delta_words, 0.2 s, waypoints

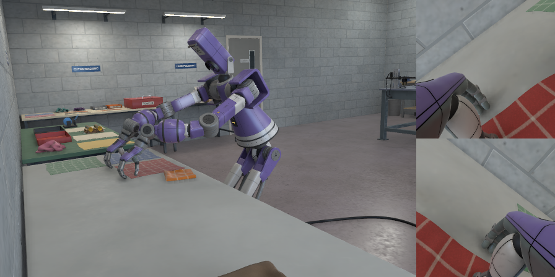R -510 442 1751, 0 100 0, -86 0 -51, 41, tips 15 18 124, 21 75 125, 4 75 126, -13 76 122. L -394 442 1558, 0 100 0, 86 0 51, 42, tips 14 -18 124, 21 -75 126, 4 -75 125, -13 -76 122. Base. Camera 1257, -1 18 98, 100 5 0

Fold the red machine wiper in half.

R down 3 tipaway 0 close 3t501503500i500498500m501499499r500495500 L right 2 down 4 tipaway 0 close 5t501495499i500504499m500502500r500505500 B500501500
